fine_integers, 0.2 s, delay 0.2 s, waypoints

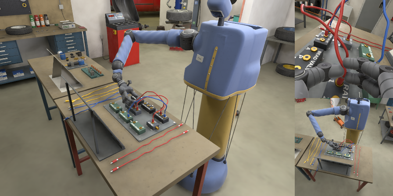R 603 -201 78, 1 91 -41, 97 9 24, 0, tips 0 -10 157, 15 6 159, -15 11 159. Base. Camera 1272 783 830, -53 -68 -51, -79 61 1
60303,-20079,7836,-13497,-17367,-11375,0,0,-1031,15689,1517,607,15934,-1517,1147,15949,0,0,0

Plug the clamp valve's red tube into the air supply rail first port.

60150,-20503,7771,-13575,-17244,-11287,1443,0,-2056,15901,1517,1926,16034,-1517,1874,16065,6,-7,-2
